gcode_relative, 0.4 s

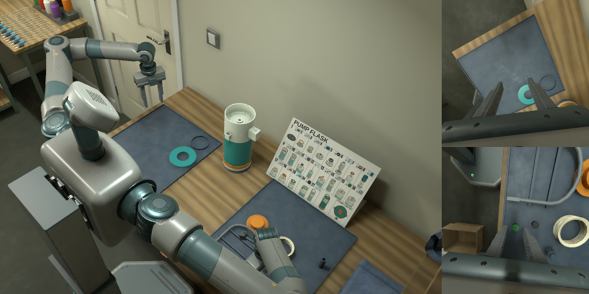R 325 -445 55, 0 0 -100, 100 -3 0, 40. L 540 385 257, 0 0 -100, 95 -31 0, 64. Base. Camera -221 -744 1393, 50 46 -73, 69 -72 1

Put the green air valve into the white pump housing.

T1 G91 G1 X-0.4 Y0.1 Z-15.8
